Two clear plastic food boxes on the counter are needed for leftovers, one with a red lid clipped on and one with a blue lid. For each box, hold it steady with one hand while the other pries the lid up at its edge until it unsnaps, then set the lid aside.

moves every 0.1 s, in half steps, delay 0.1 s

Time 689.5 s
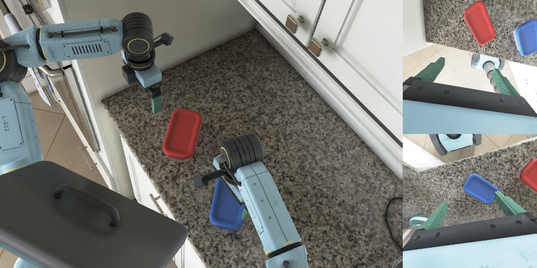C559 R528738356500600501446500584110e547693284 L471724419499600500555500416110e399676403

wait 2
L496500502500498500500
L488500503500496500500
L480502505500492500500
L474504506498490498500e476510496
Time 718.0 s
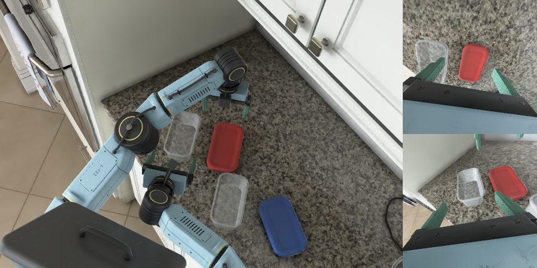C559 R491773400518545587598500480110e534748300 L527766435500600500598500479110e467736397

hold
hold
hold
hold
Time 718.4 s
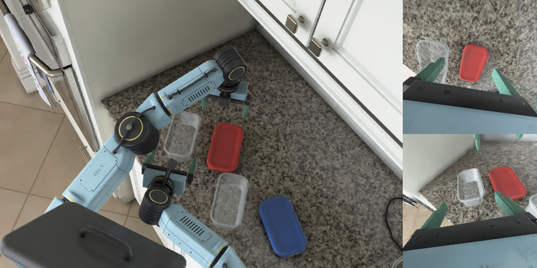C559 R491772400518545587598500480110e534747300 L527766435500600500598500479110e467736397

hold
hold
hold
hold
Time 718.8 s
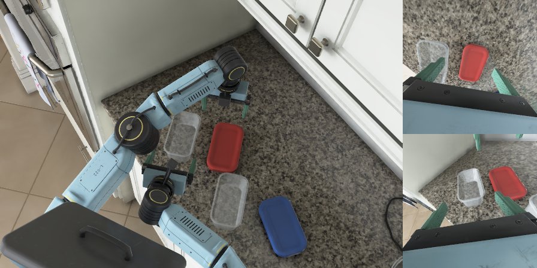C559 R491772400518545587598500480110e534748300 L527766435500600500598500479110e468736397

done
